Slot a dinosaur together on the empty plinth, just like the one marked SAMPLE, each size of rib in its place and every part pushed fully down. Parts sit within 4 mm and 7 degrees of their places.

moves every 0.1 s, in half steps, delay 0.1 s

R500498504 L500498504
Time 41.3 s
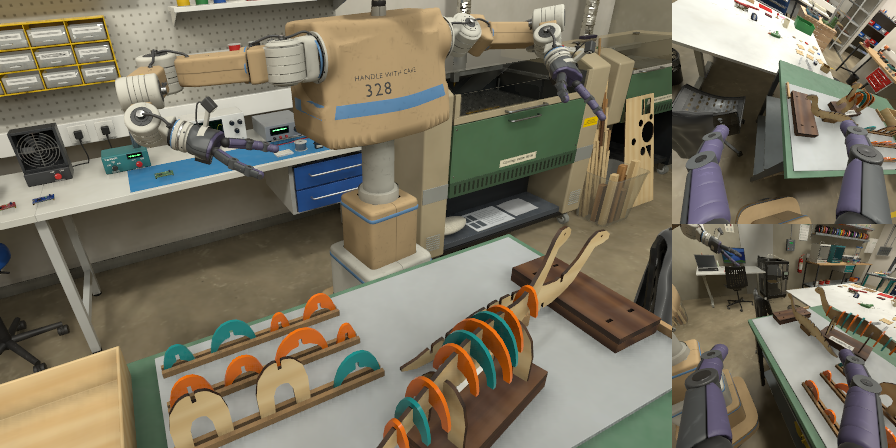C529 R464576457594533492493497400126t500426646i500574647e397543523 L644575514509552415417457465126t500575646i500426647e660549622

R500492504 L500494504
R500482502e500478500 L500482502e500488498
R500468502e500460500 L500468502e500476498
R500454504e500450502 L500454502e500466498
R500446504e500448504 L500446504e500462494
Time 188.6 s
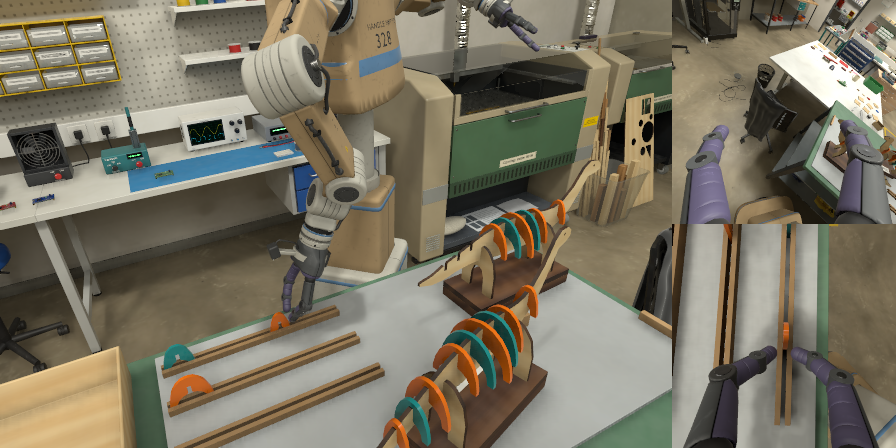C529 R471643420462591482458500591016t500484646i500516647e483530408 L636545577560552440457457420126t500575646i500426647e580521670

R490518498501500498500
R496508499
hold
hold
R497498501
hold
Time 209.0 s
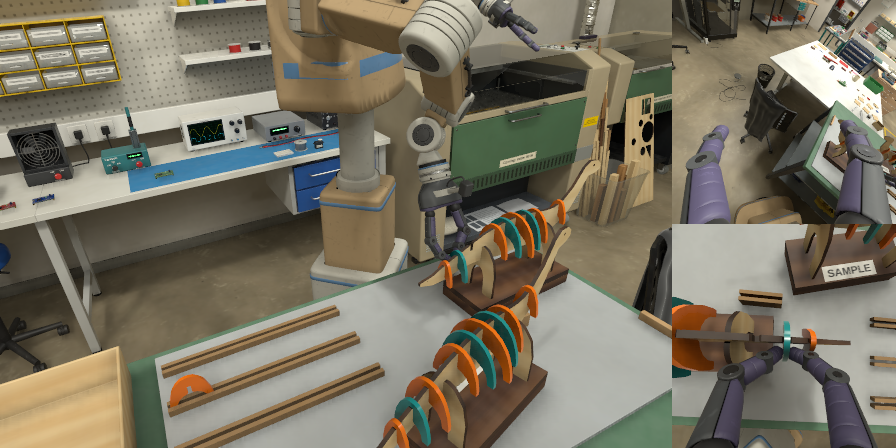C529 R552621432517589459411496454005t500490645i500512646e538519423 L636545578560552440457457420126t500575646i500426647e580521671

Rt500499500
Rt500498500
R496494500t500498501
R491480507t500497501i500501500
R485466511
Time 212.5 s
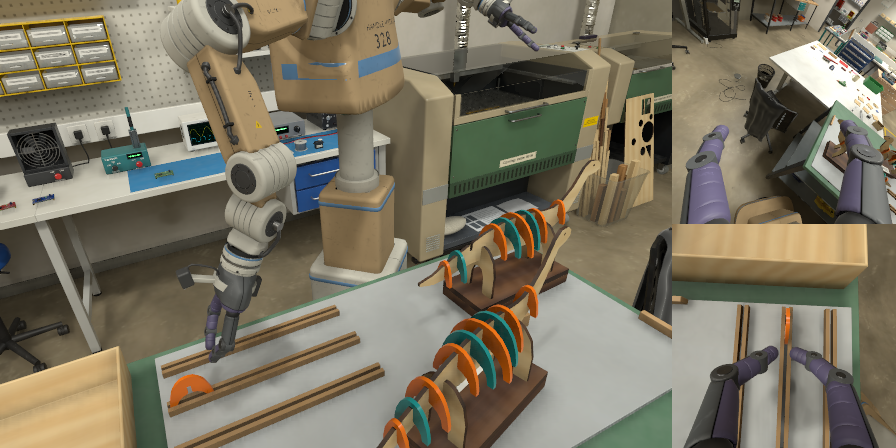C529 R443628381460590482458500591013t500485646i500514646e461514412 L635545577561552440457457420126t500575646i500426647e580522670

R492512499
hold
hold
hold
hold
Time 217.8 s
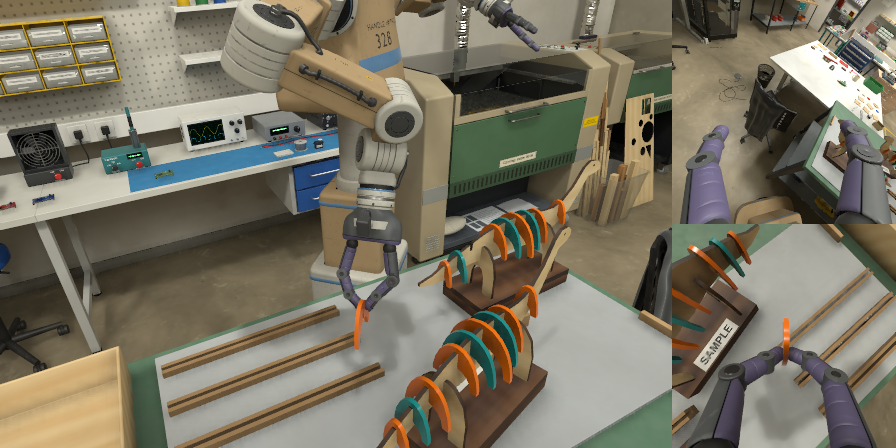C529 R514610393489589456402499521000t500493645i500509646e481520407 L636545577561552440457457420126t500575646i500426647e580521670

R580478554499464502500e585490491
R575476556499462502500e592476498
R567478561499464502500e595470504
R563478566500464500500e596464511
R559476569500464500500e597466520
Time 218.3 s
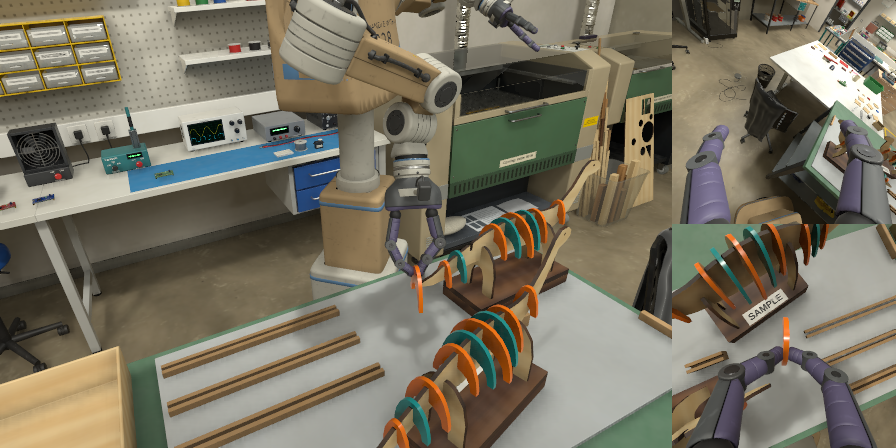C529 R533605406502589455400498490000t500493645i500509646e504514407 L636545578561552440458457420126t500575646i500426647e580521670

R558478573499464502500e605468529
R560478578501466503500e612458542 Le503502499
R562478579502468501500e614448560
R559484576500474500500e606452570
R557492571500484500500e593470571
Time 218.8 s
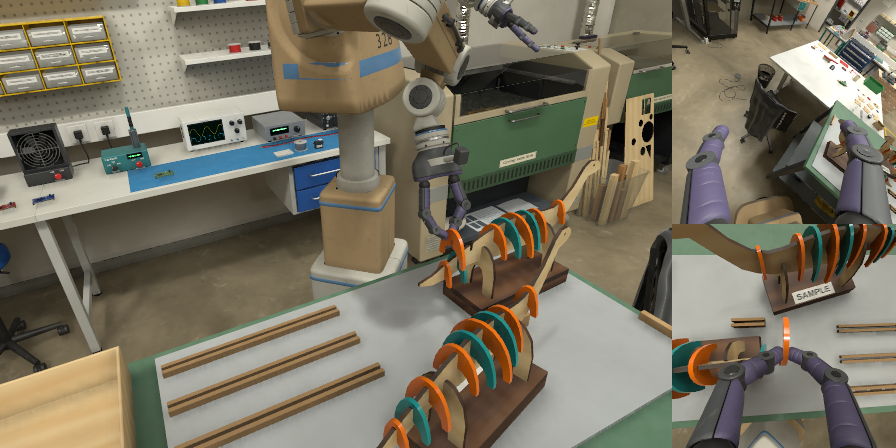C529 R552600428517589457409497458000t500493645i500509646e534502420 L636545578561552440458457420126t500575646i500426647e580521670

R540512553501492503500
R520530531502496501500
R507536511
R500530500
R498518499
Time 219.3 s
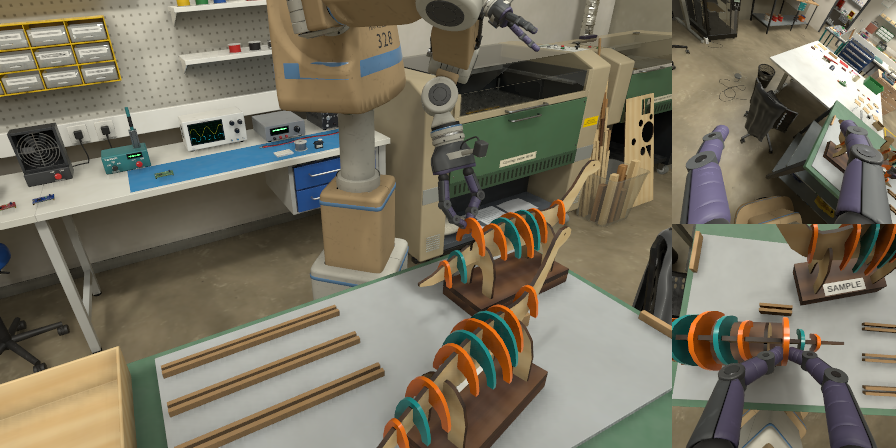C529 R558606436518589458411496455000t500493645i500509646e543507428 L636545578561552440457457420126t500575646i500426647e580521670

hold
hold
hold
hold
R496498499
R494498498
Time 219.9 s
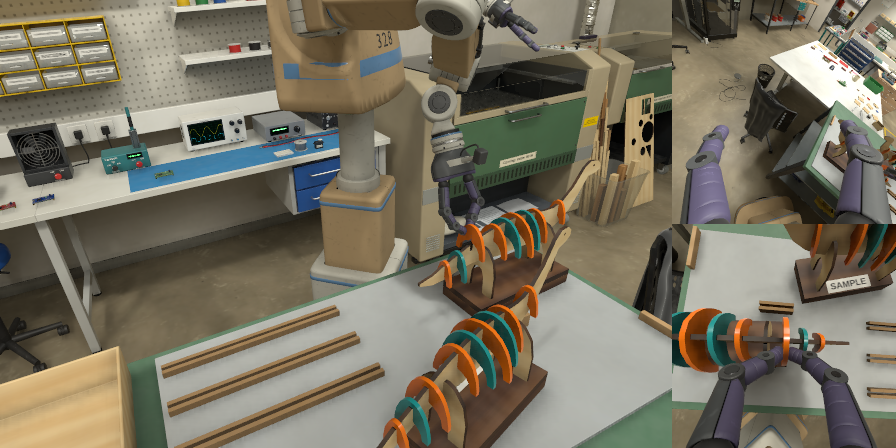C529 R558607436518589459411497454000t500493645i500509646e543508428 L636545578560552440457457420126t500575646i500426647e580521671

R494498498
hold
R496498499
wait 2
R498502499
R498508499501498498500
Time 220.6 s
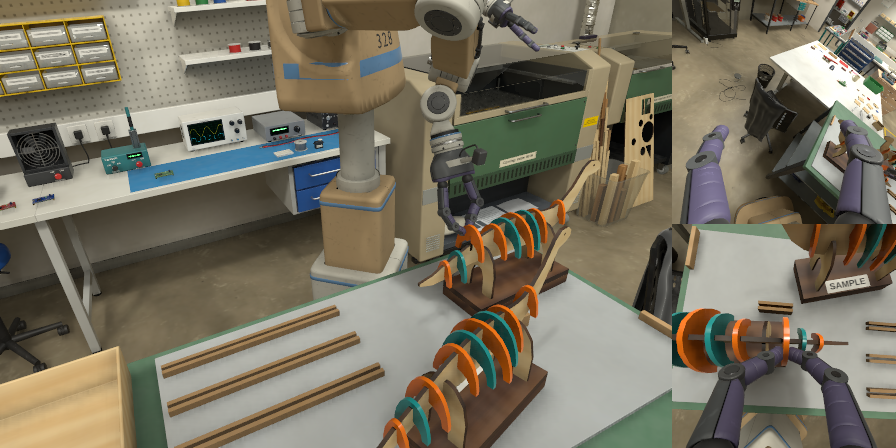C529 R558608436518589459411497454000t500493645i500509646e543508428 L636545578560552440457457420126t500575646i500426647e580521671

R498510499
R496508499
R498508499
R498510499
R497510501
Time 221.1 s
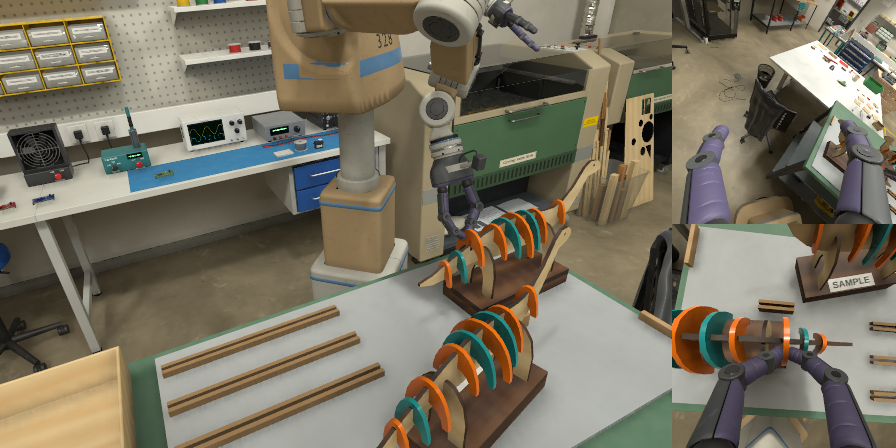C529 R558611436519589459411497454000t500493645i500509646e543511427 L636545578560552440457457420126t500575646i500426647e580521671

R496508500
R496508499
R496510499
R498510499
R498508499
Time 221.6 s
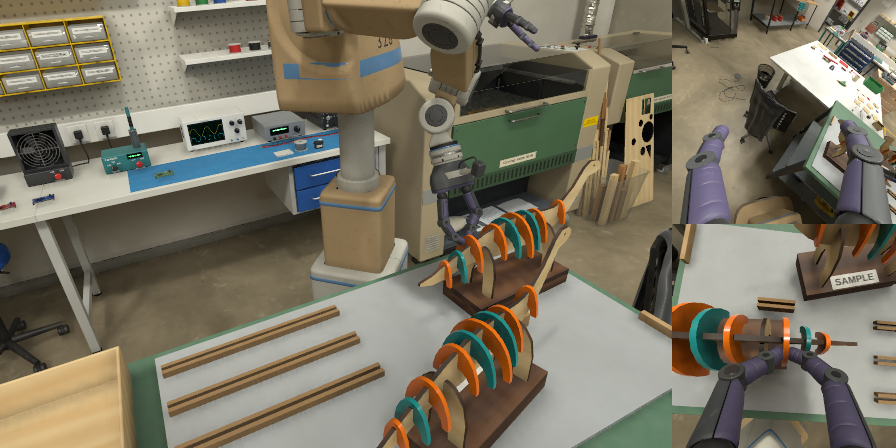C529 R558614436519589459411497454000t500493645i500509646e543513427 L636545578560552440457457420126t500575646i500426647e580521671

R496508500
R496508500
hold
hold
hold
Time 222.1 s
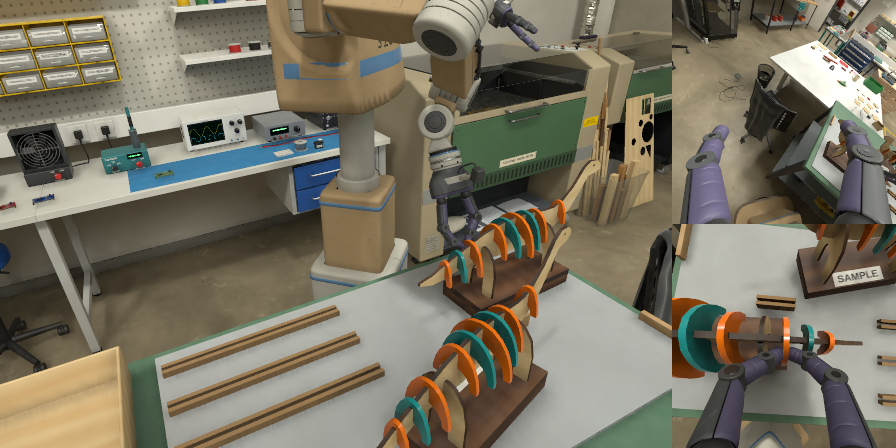C529 R558616436519589459411498454000t500493645i500509646e543515428 L636545578560552440457457420126t500575646i500426647e580521671

Rt500511495i500481491
Rt500501500i500499500
Rt500498500i500502500
Rt500496500i500504500
Rt500497499
hold
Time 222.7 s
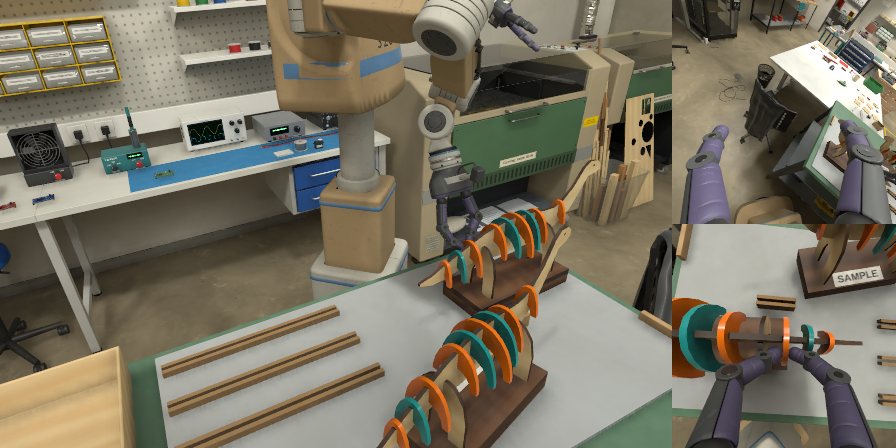C529 R558616436519589459411498454007t500489645i500513646e543515427 L636545578560552440457457420126t500575646i500426647e580521671

Rt500497500
R496498499t500497501
R493490502
R488474508
R480460507500504500500t500499500
R471452498500508500500
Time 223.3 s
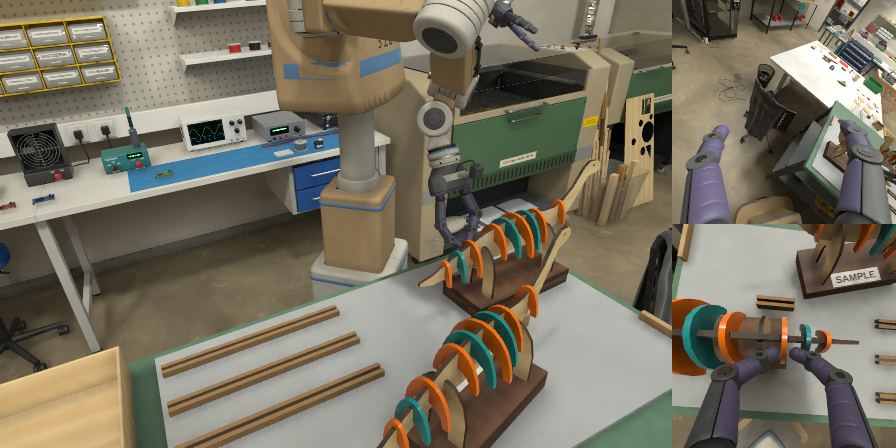C529 R557612437519589459411498454011t500486646i500514646e543512428 L636545578560552440457457420126t500575646i500426647e580521671

R462462477500514500500
R454480453500524500500e465478468
R453498437500530500500
R459508433500534500500
R463512435498536499500
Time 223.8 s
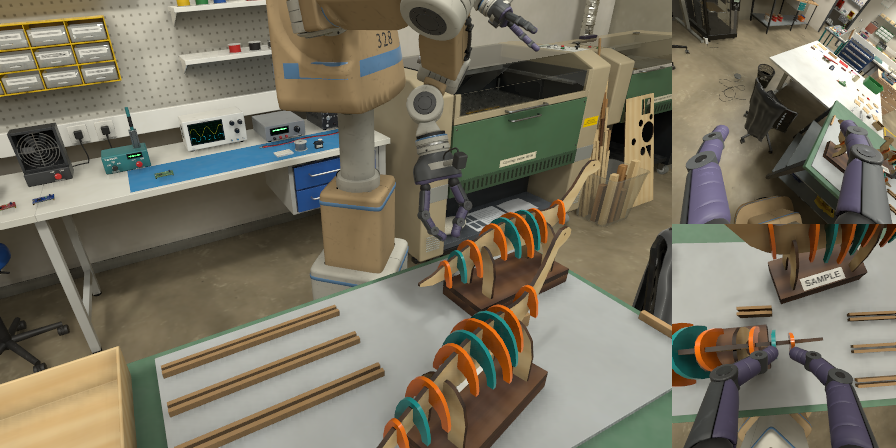C529 R546607426511589457404498472012t500485646i500514646e533507419 L636545578560552440457457420126t500575646i500426647e580521671

R461516438498538499500
R460518442500536500500
R459516444500536500500e441520469
R454516446498536499500
R449518447498536499500e443524476
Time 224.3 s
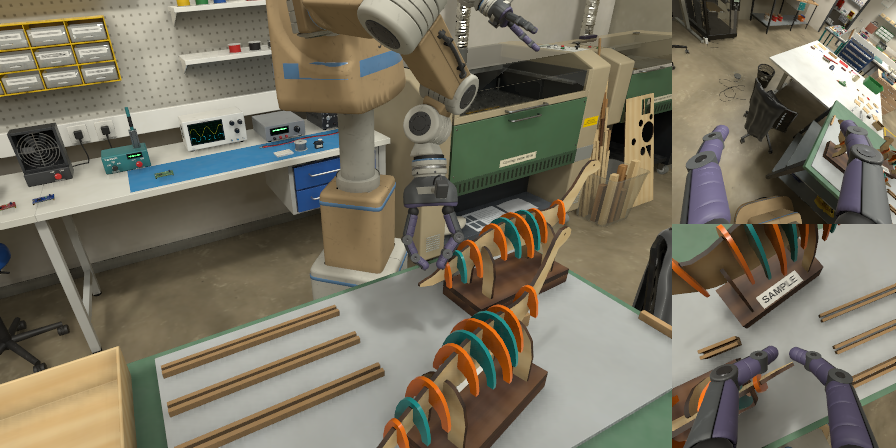C529 R536612410495589455400498506012t500485646i500514646e518511411 L636545578560552440457457420126t500575646i500426647e580521671

R448518451499536497500e441522480
R444518455501536498500e444518485
R442518461500536500500e449518487
R437518463498538499500e452518491
R437518470498536499500
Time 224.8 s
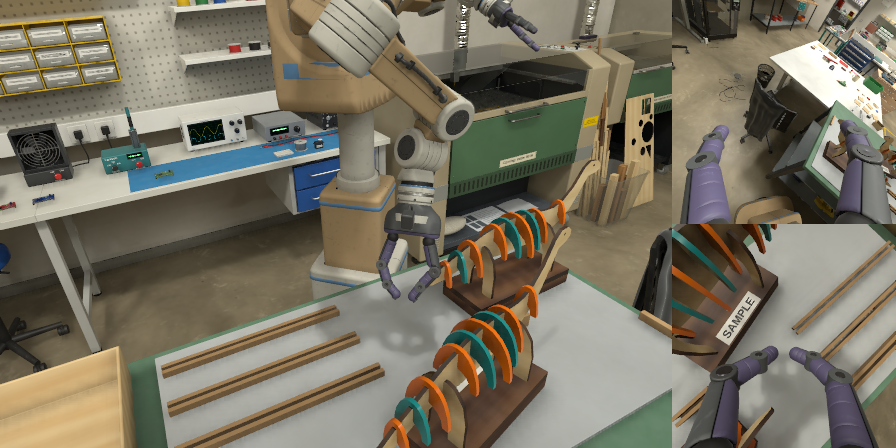C529 R521617398481589459408499540012t500485646i500514646e503516407 L636545578561552440457457420126t500575646i500426647e580521671

R435516474499536497500
R433516473501536498500e450510496
R431516472500536500500e451516499
R427518473500532500500e452516501
R421520470498528499500e451506501
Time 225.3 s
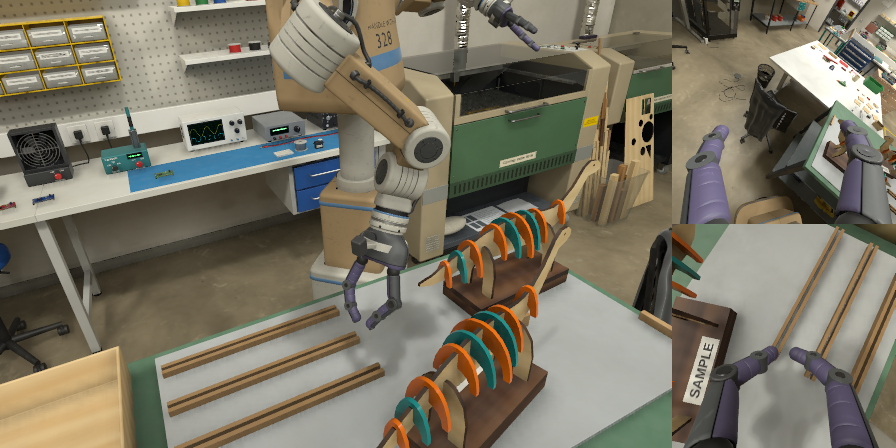C529 R501623389468589468428499570012t500485646i500514646e490520406 L636545577561552440457457420126t500575646i500426647e580521670

R428516471499522497500
R445510477
R464506487500504500500
R486500497
hold
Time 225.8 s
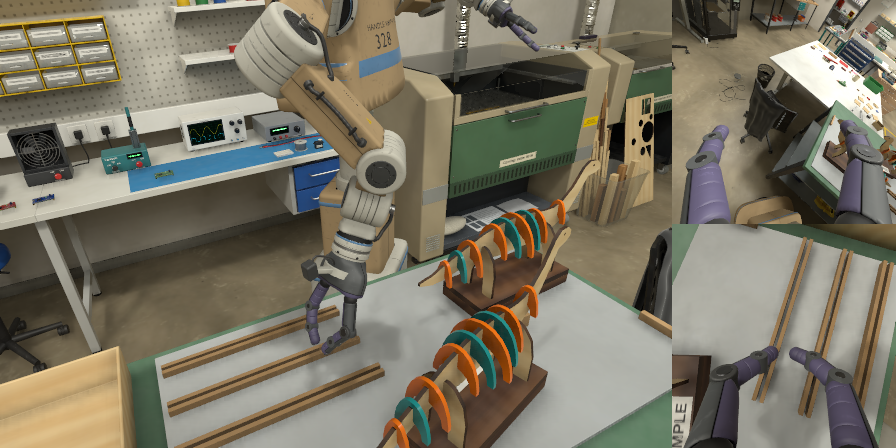C529 R489627384465589471436500577012t500485646i500514646e482520407 L635545577561552440457457420126t500575646i500426647e580521670

hold
hold
hold
hold
R499498504
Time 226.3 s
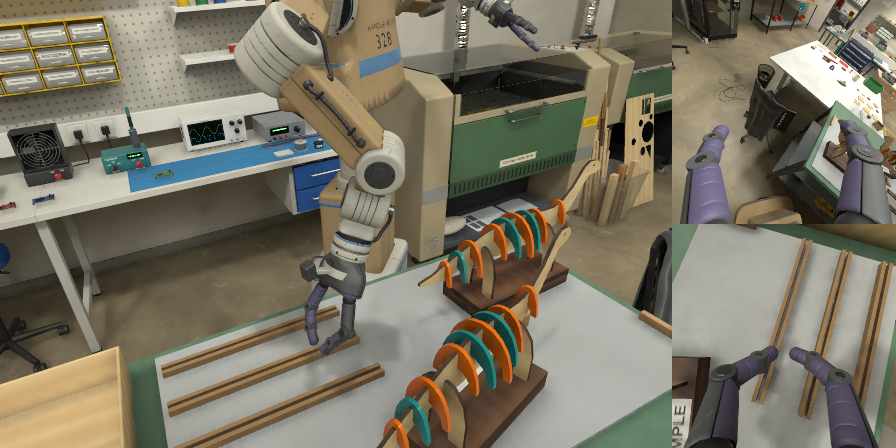C529 R489627384465589471436500577012t500485646i500514646e482520407 L636545577561552440457457420126t500575646i500426647e580521670

hold
hold
hold
hold
hold
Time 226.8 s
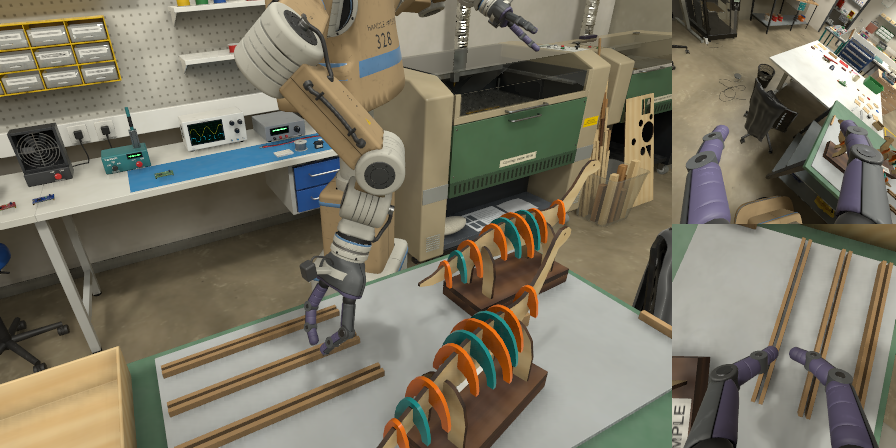C529 R489627384465589471436500577012t500485646i500514646e482520407 L636545577561552440457457420126t500575646i500426647e580521670

done
